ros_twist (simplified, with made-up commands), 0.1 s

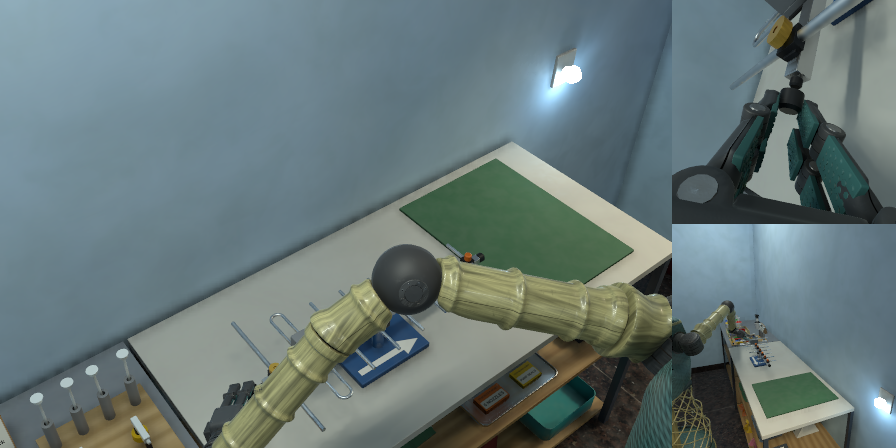R 871 -289 908, -11 -93 -34, -26 36 -89, 20. Base. Camera 696 672 2231, -1 -75 -67, -100 2 0

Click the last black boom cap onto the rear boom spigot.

twist: {linear: {x: -0.031, y: -0.022, z: 0.002}, angular: {x: 0.00, y: 0.00, z: 0.00}}
gripper: {position: 0.000}
cmd_vel: {linear: {x: 0.000, y: 0.000}, angular: {z: 0.00}}
